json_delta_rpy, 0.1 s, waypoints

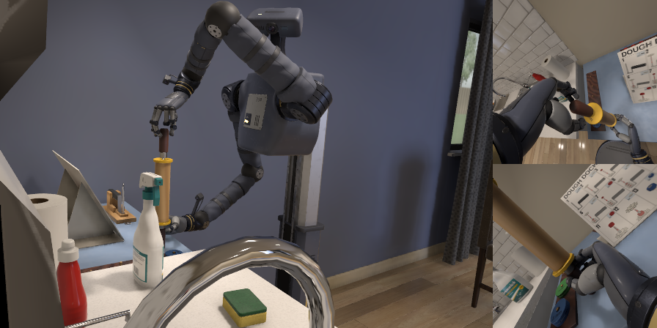R 397 -89 71, 52 85 -3, 85 -51 16, 22, tips 15 28 124, 21 65 126, 6 66 126, -11 64 121, -28 61 109. L 397 -84 398, 0 0 -100, -89 -46 0, 43, tips 15 -17 124, 24 -76 125, 7 -76 125, -10 -41 66, -21 -39 59. Base. Camera 788 1162 535, -48 -86 -17, -88 48 7

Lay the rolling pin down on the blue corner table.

{"right": {"position": {"x": -1.0, "y": -0.4, "z": -4.8}, "rotation": {"roll": -0.4, "pitch": 0.3, "yaw": 0.1}, "grip": 0.07, "thumb": {"thumb_x": 0.7, "thumb_y": 29.2, "thumb_z": -11.2}, "index": {"index_x": -0.6, "index_y": -19.1, "index_z": -6.7}, "middle": {"middle_x": -0.2, "middle_y": -7.3, "middle_z": -2.1}, "ring": {"ring_x": 0.1, "ring_y": -3.3, "ring_z": -1.0}}, "left": {"position": {"x": 1.7, "y": -0.5, "z": -1.1}, "rotation": {"roll": -0.1, "pitch": 0.2, "yaw": -0.9}, "thumb": {"thumb_x": 0.2, "thumb_y": 1.3, "thumb_z": 0.0}, "index": {"index_x": 0.0, "index_y": -0.4, "index_z": 0.0}, "ring": {"ring_x": 0.0, "ring_y": 0.1, "ring_z": -0.8}, "little": {"little_x": -0.5, "little_y": 0.0, "little_z": 0.4}}, "base": {"forward": 0.0, "left": 0.0, "turn_left": -0.1}}
